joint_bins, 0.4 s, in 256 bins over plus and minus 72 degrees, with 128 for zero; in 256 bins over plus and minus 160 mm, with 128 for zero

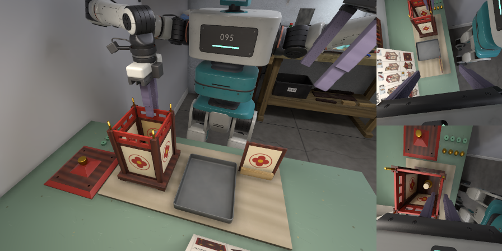R joints 112 40 -100 106 -73 90 148, 429 -166 229, 0 0 -100, -99 -11 0, 28. L joints 132 60 -95 99 -51 103 -36, 386 245 409, 3 -31 -95, -100 -8 0, 128. Torso joints 371. Base. Camera 840 122 552, -73 -28 -62, -37 93 1

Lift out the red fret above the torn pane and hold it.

128 128 128 128 128 128 128 0 128 128 128 128 128 128 128 255 128 128 128 128
